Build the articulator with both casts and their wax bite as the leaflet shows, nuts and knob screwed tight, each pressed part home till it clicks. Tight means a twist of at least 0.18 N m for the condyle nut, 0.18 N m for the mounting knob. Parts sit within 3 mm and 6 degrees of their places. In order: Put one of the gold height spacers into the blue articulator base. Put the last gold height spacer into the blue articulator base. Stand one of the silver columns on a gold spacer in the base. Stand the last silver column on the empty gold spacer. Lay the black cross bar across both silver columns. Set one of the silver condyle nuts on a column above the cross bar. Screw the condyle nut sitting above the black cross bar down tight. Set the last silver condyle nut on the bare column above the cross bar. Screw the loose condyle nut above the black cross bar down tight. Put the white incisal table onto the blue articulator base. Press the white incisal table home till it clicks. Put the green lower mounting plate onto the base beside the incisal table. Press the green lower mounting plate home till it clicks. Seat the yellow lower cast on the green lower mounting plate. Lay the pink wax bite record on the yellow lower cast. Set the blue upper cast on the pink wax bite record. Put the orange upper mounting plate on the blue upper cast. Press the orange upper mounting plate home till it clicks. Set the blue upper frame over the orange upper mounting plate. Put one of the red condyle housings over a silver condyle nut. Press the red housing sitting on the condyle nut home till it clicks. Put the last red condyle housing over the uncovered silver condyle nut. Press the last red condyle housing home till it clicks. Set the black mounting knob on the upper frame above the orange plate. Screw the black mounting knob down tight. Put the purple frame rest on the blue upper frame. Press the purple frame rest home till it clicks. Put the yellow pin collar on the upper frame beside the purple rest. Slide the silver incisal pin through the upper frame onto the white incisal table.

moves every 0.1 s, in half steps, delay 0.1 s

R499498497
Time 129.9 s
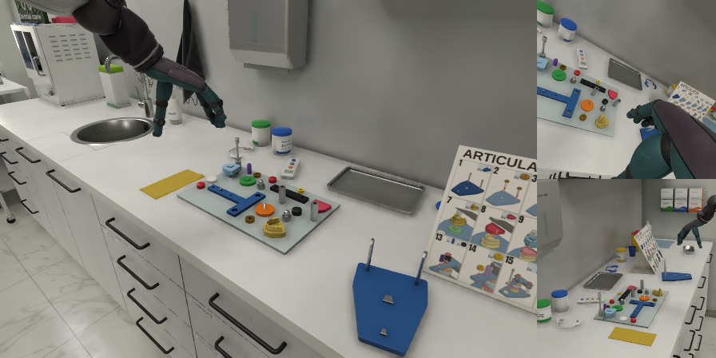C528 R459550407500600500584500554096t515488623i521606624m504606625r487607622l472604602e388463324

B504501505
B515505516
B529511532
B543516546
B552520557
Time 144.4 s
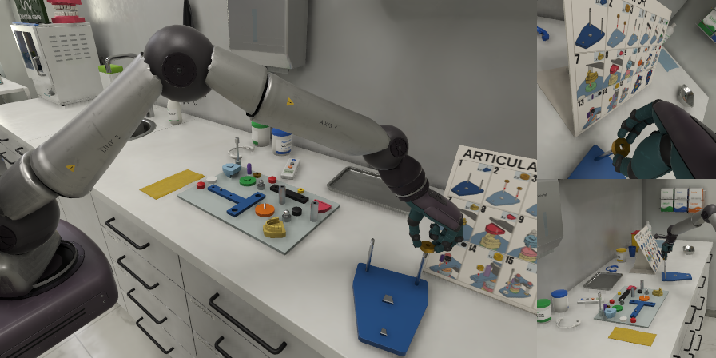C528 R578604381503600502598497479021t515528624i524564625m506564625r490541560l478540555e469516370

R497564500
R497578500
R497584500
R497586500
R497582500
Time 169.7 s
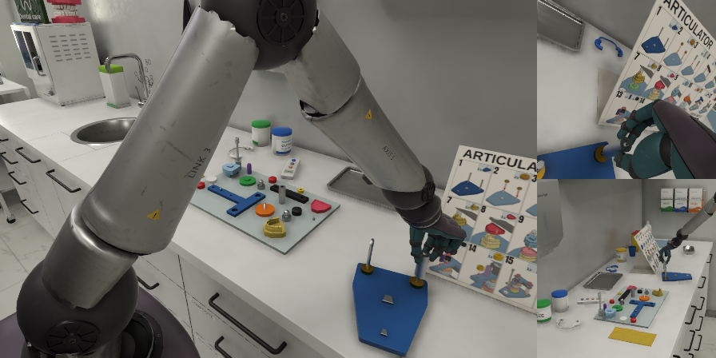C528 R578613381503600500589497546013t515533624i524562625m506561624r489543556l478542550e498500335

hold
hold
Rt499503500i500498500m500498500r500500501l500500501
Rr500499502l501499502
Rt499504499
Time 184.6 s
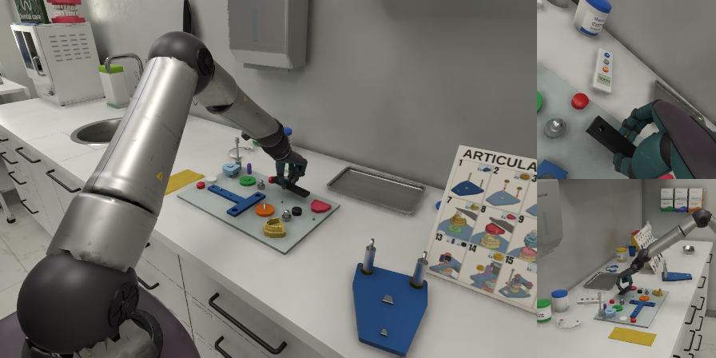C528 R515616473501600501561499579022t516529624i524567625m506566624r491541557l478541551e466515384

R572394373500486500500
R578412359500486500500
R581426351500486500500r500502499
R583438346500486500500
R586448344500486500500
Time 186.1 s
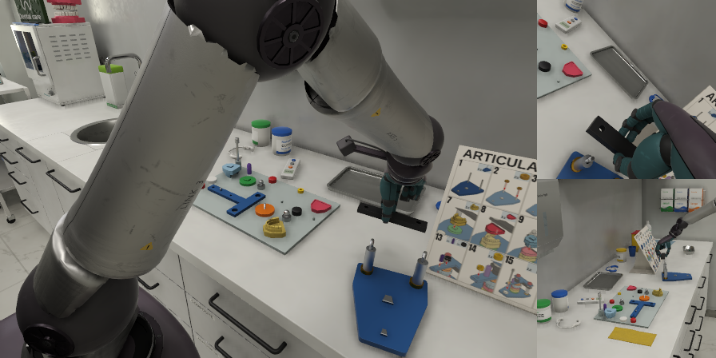C528 R562593390500600501539499592022t516529624i523567625m506566624r490543556l478542551e498498311

hold
R502498493m499496499
hold
hold
hold
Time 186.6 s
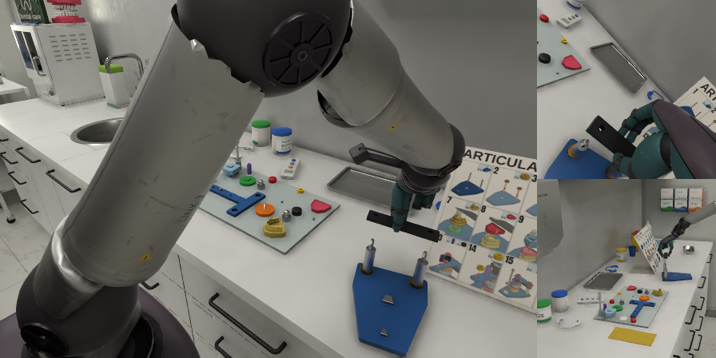C528 R564593387500600501538499592022t516529624i524566625m506566624r490543556l478542551e498498309

hold
R497500500
R496500501
hold
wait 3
R497514497502496493500
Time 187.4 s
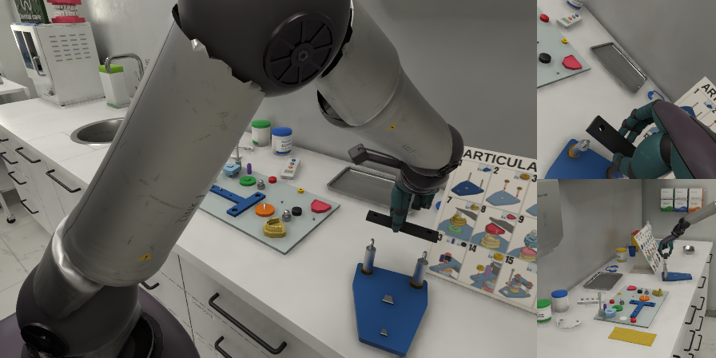C528 R563593387500600501538499592022t516529624i524566625m506566624r490543556l478542551e498498309

R499530496504492489500
R499546496505488485500i498493499m501497500
R500550497507488483500
R500542497
R499532499503496492500
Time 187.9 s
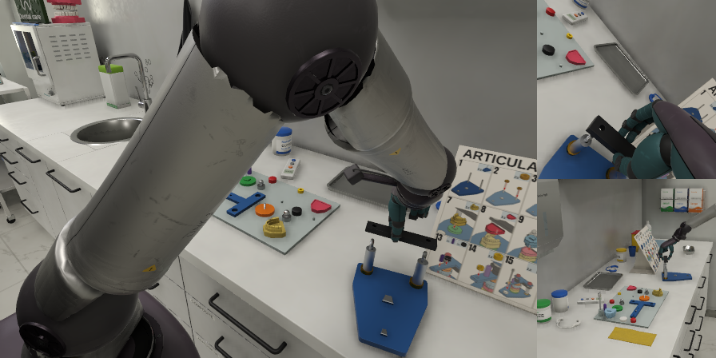C528 R564600387507600504533494594022t516529624i523566626m507566625r490543556l478542551e502501306

R499520499502498496500
R499514499
R499512499
R496512498
hold
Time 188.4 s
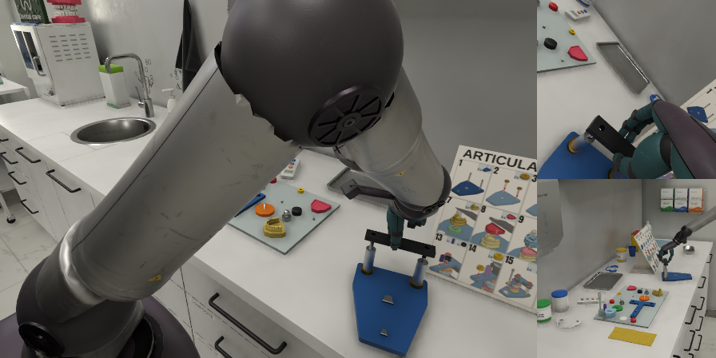C528 R564605387510599505531492595022t516529624i523566626m507566625r490543556l478542551e505505303

hold
R499500499
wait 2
R499504499
R497510500
R499512501
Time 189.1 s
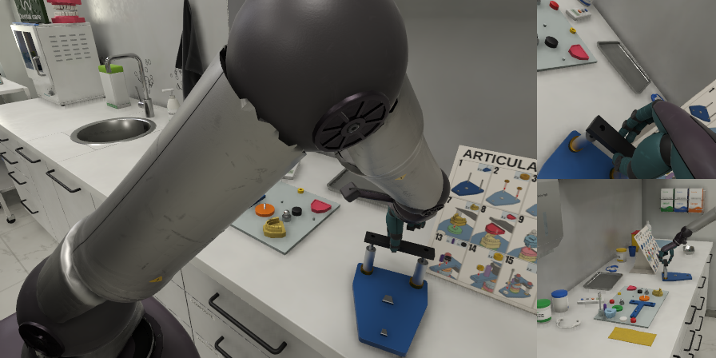C528 R564606387510599505531492595022t516529624i523566626m507566625r490543556l478542551e505505303

R499510501
R499506501
R497502500i500494498m499496498
R496502498
hold
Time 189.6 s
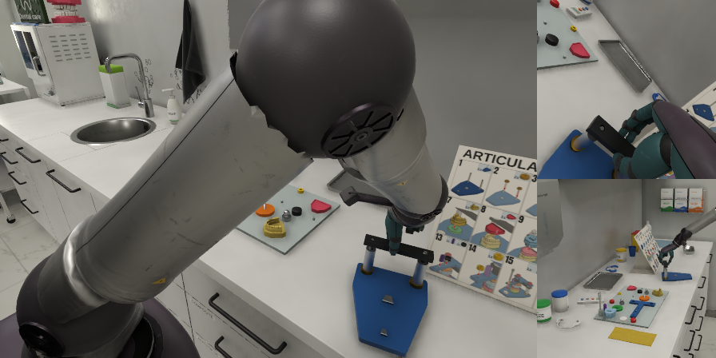C528 R564608387510599505531492595022t516529624i523566626m506565625r490543556l478542551e507506303

R497500497
R499500496
R500504497
R499508499
R497512500
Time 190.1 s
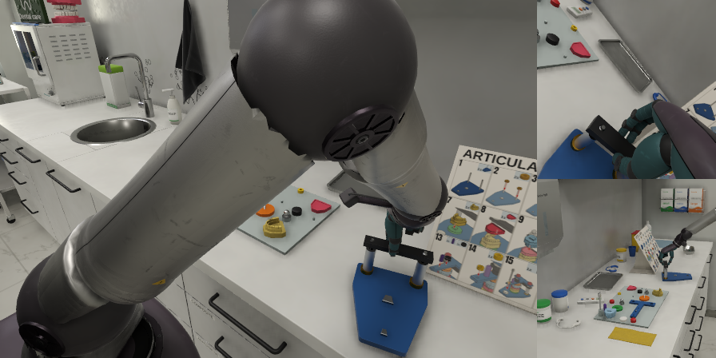C528 R564609387510599505531492595022t516529624i523566625m506565624r490543556l478542551e507507303

R497514500
R497512500
hold
hold
hold
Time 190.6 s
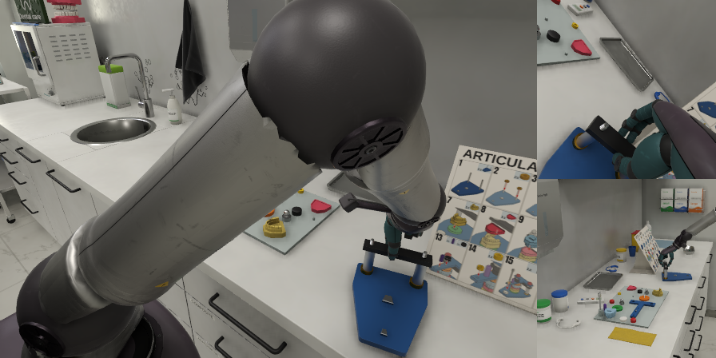C528 R564611387510599505531492595022t516529624i523566625m506565624r490543556l478542551e508508303

Rt500507499i499495499m500498500
Rt500502500i500498500m500499500
Rt500499500i500501500m500501500
Rt500497500i500503500m500503500
Rt500495500i500505500m500505500
Rt500492500i500508500m500508500r500498504l500498504
Rt499494500i500506500r500499504l500499503
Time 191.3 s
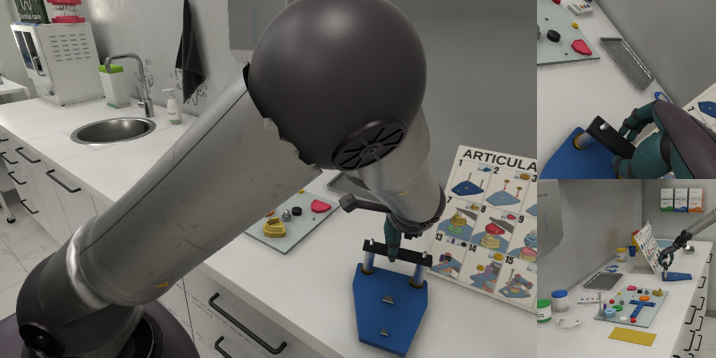C528 R564611387510599505531492595033t516523624i523571626m506571625r490543557l478541552e508508303

Rr500498507l501498506
Rr500500504l500500503
Rr500500503l500500503
R497492500r500500502l500500502
R496464501r500500502
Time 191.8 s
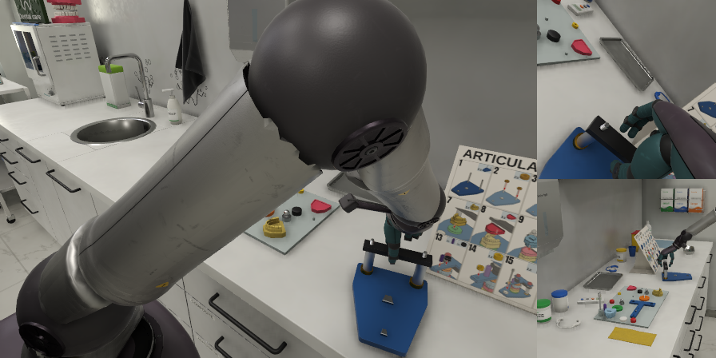C528 R564611387510599505531492595040t515519624i523575626m506574625r490541563l478540557e508508303

R488432511500498500500t500501500i500499500r500499503l501499502
R461416540499488501500m500499501r500500502
R426418576497476503500r500499501
R397442607496466504500
R382464626496460504500
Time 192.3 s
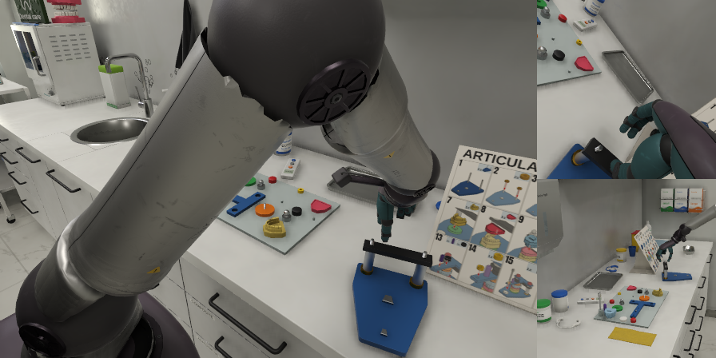C528 R555598396508600505522493597039t515520624i523574626m506574626r490540566l479539559e502501308

R374488633494458505500
R373504634494458505500
R371520632494456505500
R373532631497456505500
R373548628497456505500
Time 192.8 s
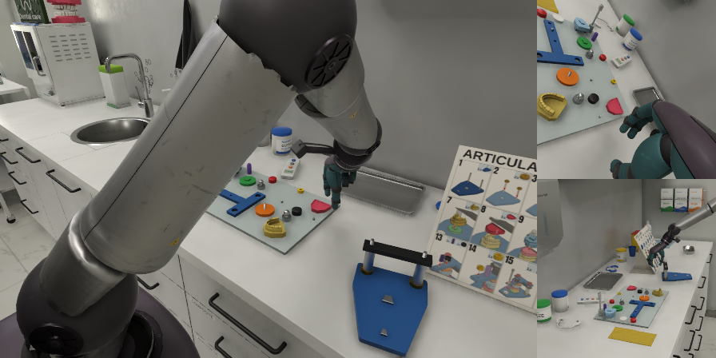C528 R531599422504600502494498600038t515520624i523574626m506574626r490540566l479539559e504502324

R380562624497458505500
R396578606498464504500
R417584584498472504500
R447566552500482503500
R471538528501490501500
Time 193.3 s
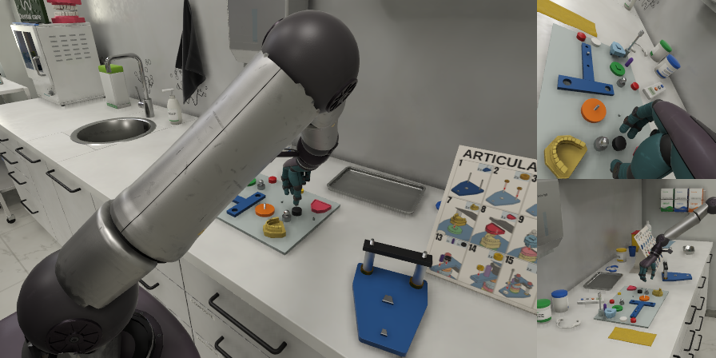C528 R513612441500600501473499596038t515520624i523574626m506574626r490540566l479539559e509511340

hold
hold
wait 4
R500498497
R502498496
hold
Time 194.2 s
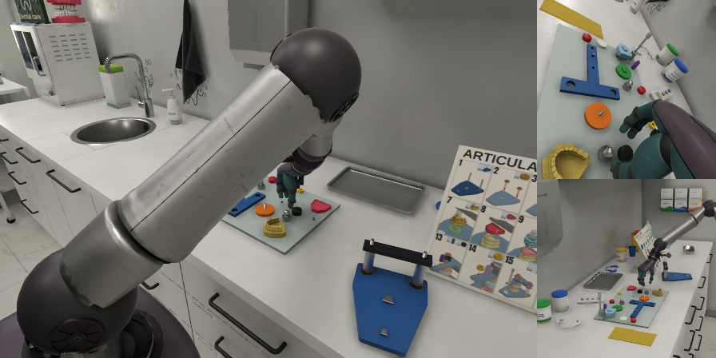C528 R511615443500600502470498595038t515520624i523574626m506574626r490540566l479539559e511515344

hold
hold
R499498499
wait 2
R497520497
R496542498
R496562498
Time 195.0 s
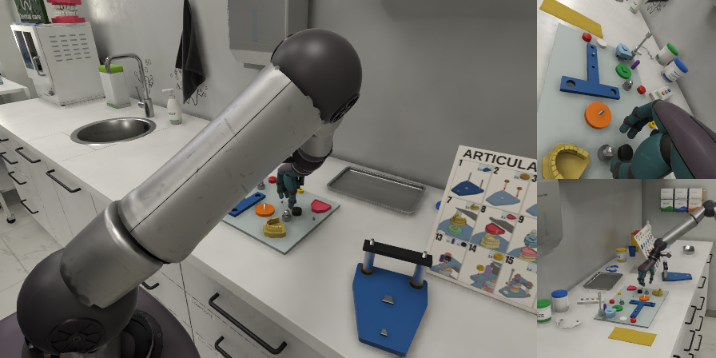C528 R511617443500600501470499595038t515520624i523574626m506574626r490540566l479539559e512516344

R499568499
R500558497
R500544497
R499526499
R499514499t500505500i500493500m500493500
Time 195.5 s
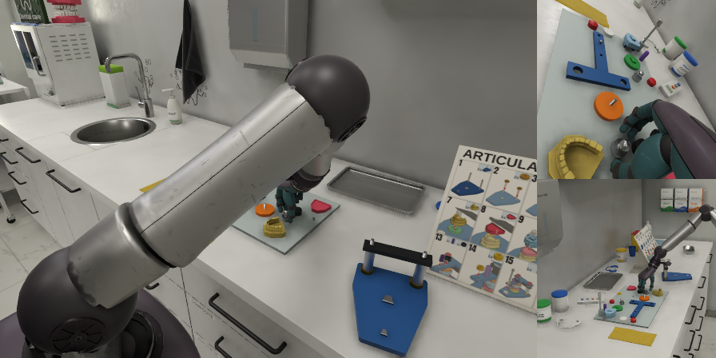C528 R511628443500600501470499595038t515520624i523574626m506574626r490540566l479539559e515523347

Rt500511500i500487500m500488500
Rt500511500m500492500
Rt500504499i500497499m500497499
Rt500507498i500498499m500496498r500500497l500500498
Rl501500497
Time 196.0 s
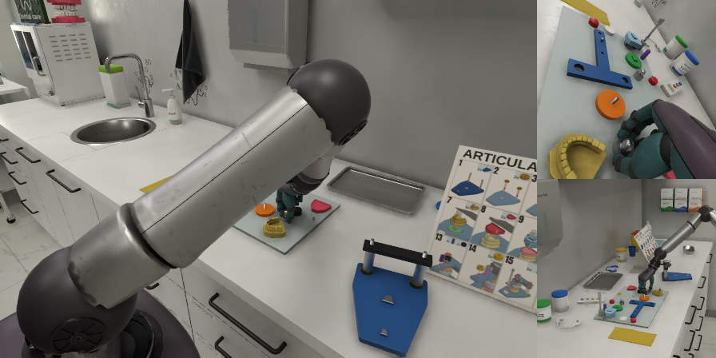C528 R511629443500600501470499595021t515529624i524564625m506565625r490540565l479539559e516523347

R500492497t500507498i499496499r500500497
R505464493500498500500t500507499m500495499r500500497l501501497
R514430485r500500497
R538398464500494500500m500495498r500500497l500500498
R563384439500492500500i500497499r500500497l500500498
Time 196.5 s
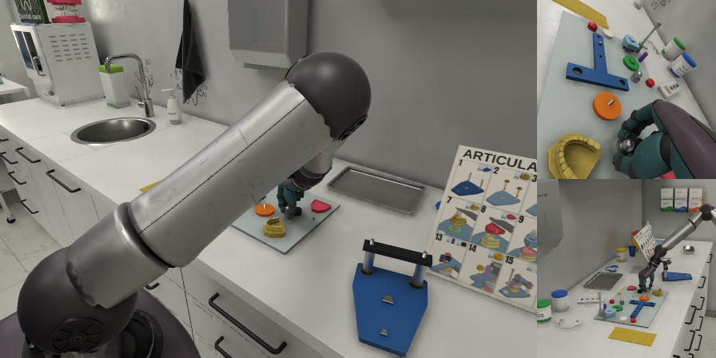C528 R513621441500600501469499595019t515529624i523563625m506564626r490540560l479540555e514519343

R589390413500492500500
R608402396500492500500t501508498r500501498l500501498
R619422387499490501500
R625436382499490501500
R628450379500490503500t500508498m500496499r499501498l500501499
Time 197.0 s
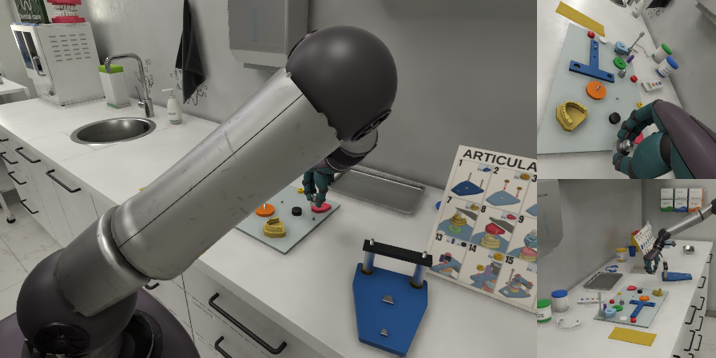C528 R533603423500600501463499593019t516529624i524563625m506564625r491541558l479541552e515514324

R631460376501490501500
R631470373500490500500
R633478372500490500500r500502499
R633486372500490500500
R632492375500490500500
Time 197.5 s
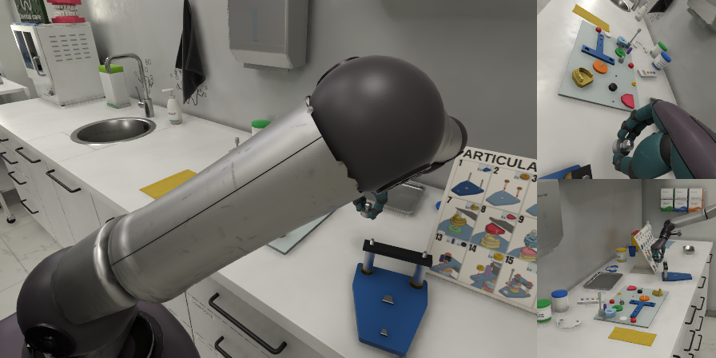C528 R558597399499600502457498590019t516529624i524563625m506564626r490543556l478541551e519519311

R622504384
R604510397497492500500
R569510431
R536506460
hold
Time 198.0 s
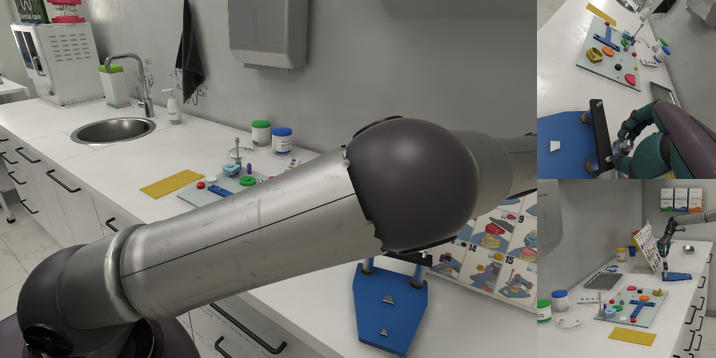C528 R577598382499600501453498588019t516529624i524563625m506564626r490543556l478541551e524528308

hold
R499498499
hold
R499500501
R497516503502500496500
R497534503501500492500
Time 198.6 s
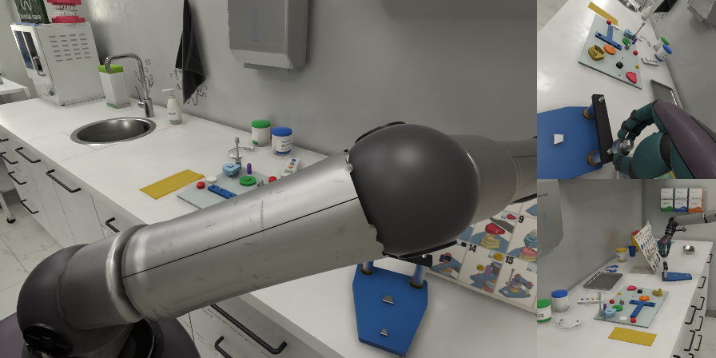C528 R578599381499600501453499588019t516529624i524563625m506564626r490543556l478541551e524529308

R497542503
R497538503
R497528500
R497520500
hold
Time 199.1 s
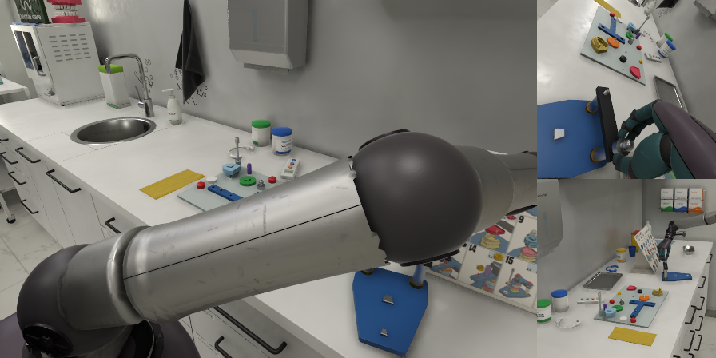C528 R578606381503600501452500588019t516529624i524563625m506564626r490543556l478541551e525531308

hold
hold
hold
R497500500500516500500t500504499i500499500m500498499
R499500499500530500500t500501500i500500501m500499500
R499500499500542500500i500499500
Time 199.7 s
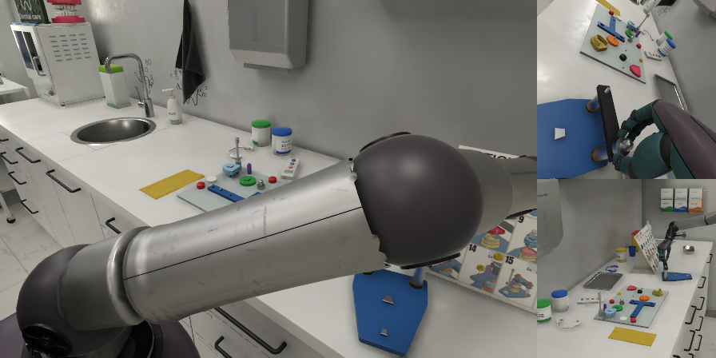C528 R578607381503600501458500591020t516528624i524564625m506564626r490543556l478541551e524530307

R499500499500548500500t500501500i500499500m500499500
R497498497501550499500i500499499
R497498497501550499500
R497498497501550499500
R499498499500550500500
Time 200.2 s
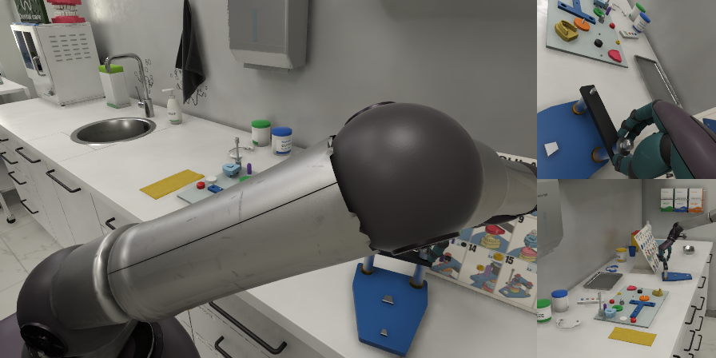C528 R578607381503600500485500599021t515528625i524564625m506565626r490543556l478541551e521524303

R499498499500550500500t501502499i499498499
R499496499500548500500i499497499m500498499
R499496499500548500500t501503499
R499496499499548499500t500502500i499500500m500497499r500497510l501498508
R499496499499546499500t500507499i499498500m500496499r500497509l501498507
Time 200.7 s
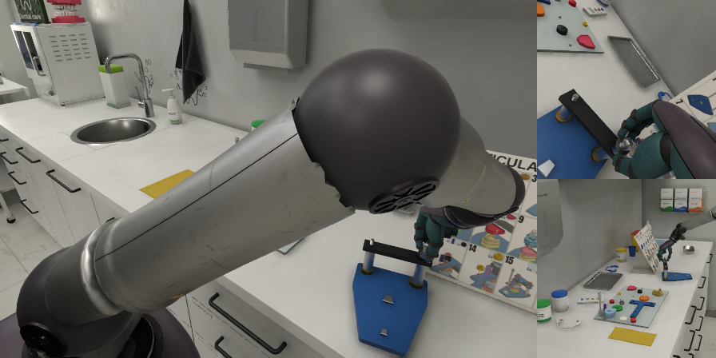C528 R578607381502600499521500598021t515528624i524564625m506564626r490542558l479541553e514514304

R499496499499542499500t500511497i499496499m500494497r500499504l500499503
R500496500501540499500t501513496i499494498m499492497r500500497l500500498
R500496500501538499500t501512497r500500497
R500496500500538500500t501511498i500495499m499493498r500500497l501501498
R499496501500536500500t501509498i500496499m500495498r500501497l501501498
